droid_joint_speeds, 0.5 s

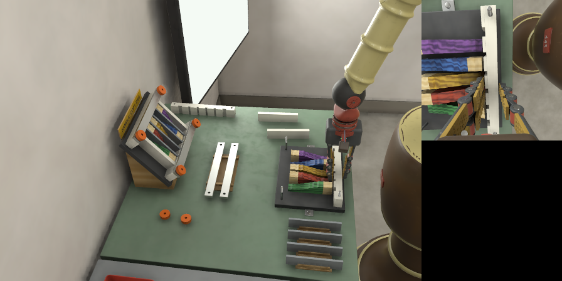R joints -16 -8 44 122 0 21 105, 346 89 54, 0 0 -100, -100 -1 0, 27. Torso joints 186. Base. Camera 451 1081 1022, 20 -73 -65, -98 -19 -8

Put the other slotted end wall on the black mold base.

[0.19, -0.04, -0.18, -0.08, -0.01, 0.29, 0.15, 0.66, 0.000, 0.000, 0.000, 0.000]
